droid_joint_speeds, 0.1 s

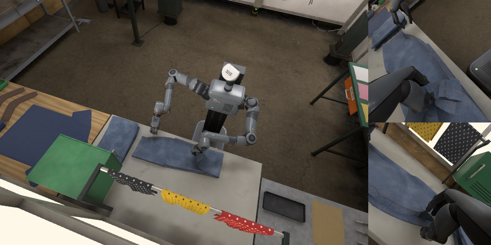R joints -49 70 35 129 63 -38 17, 443 -474 898, 20 1 -98, 98 4 20, 37, tips 17 20 123, 26 73 124, 6 74 124, -15 73 121. L joints 74 25 -61 92 81 -86 -13, 517 -77 903, -1 40 -92, 1 92 39, 0, tips 17 -43 121, 25 -60 125, 6 -60 124, -13 -53 122. Torso joints 581. Base. Camera 1103 -88 2290, -50 -12 -86, -30 95 5

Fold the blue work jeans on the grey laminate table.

[0.00, 0.00, 0.00, 0.00, 0.00, 0.00, 0.00, 0.61, 0.000, 0.000, 0.000, 0.000, 0.000, 0.000, 0.000, 0.000, 0.000, 0.000, 0.000, 0.000, 0.05, -0.23, -0.14, -0.24, -0.09, 0.03, 0.01, 1.00, 0.000, 0.000, 0.000, 0.000, 0.000, 0.000, 0.000, 0.000, 0.000, 0.000, 0.000, 0.000, 0.000, 0.000, 0.000, 0.00]
